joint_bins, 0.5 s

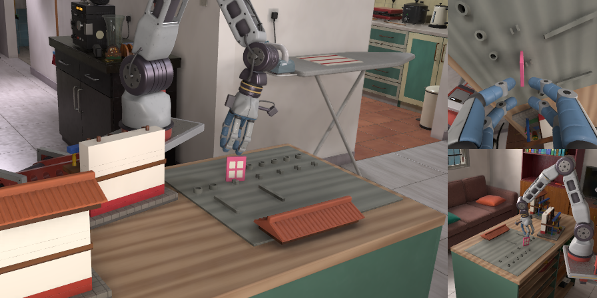R joints 14 18 125 -16 48 50, 649 -140 109, -21 -16 -97, 61 -79 0, 20, tips 19 -18 147, 18 18 147, -18 17 147, -18 -17 147. Torso joints 398. Base. Camera 1217 -1428 603, -39 86 -34, 90 43 5

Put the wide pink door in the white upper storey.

128 137 132 124 115 133 41 128 128 128 128 128 128 128 128 128 128 128 128 128 128 128 128
